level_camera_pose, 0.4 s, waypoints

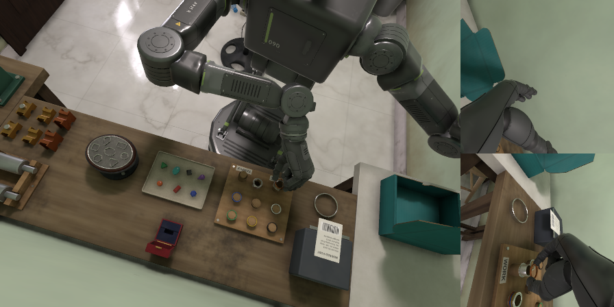R 193 619 180, -36 86 -36, 67 -3 -74, 12, tips 15 27 124, 15 65 125, 6 44 69, -10 41 62, -21 40 55. L 424 307 141, -86 -10 -50, -43 -38 82, 96, tips 15 12 123, 21 -106 124, 4 -106 125, -13 -107 122, -28 -104 102. Camera 685, 9 92 38, 100 -9 0
R548655295464586464567497426012t500500500i500500500m500500500r500500500l500500500 L606577285414490450457462582096t500500500i500500500m500500500r500500500l500500500

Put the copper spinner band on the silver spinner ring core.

R549656295464586464567497426000t500504499i500497499
